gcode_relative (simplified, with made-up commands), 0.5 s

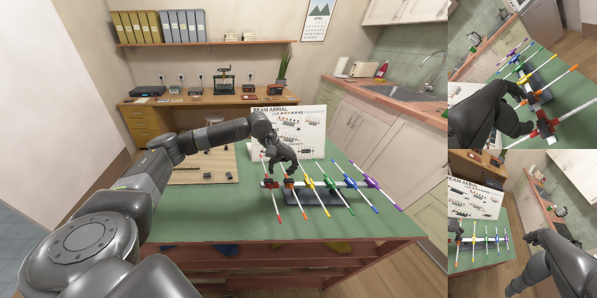R 445 -131 519, 0 0 -100, 100 0 0, 96, tips 15 -12 123, 21 106 124, 4 106 125, -13 107 122, -28 104 102. L 522 138 136, 1 0 -100, -62 79 0, 48, tips 15 -15 124, 24 -78 125, 6 -78 125, -10 -41 65, -22 -39 59. Base. Head 38 36. Camera 76 54 556, 62 50 -61, 62 -79 -2

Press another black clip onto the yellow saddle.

T1 G91 G1 X0.0 Y1.4 Z0.1
T2 G91 G1 X-41.4 Y109.6 Z-6.6 A0.1 B0.3 C2.9 S48.1
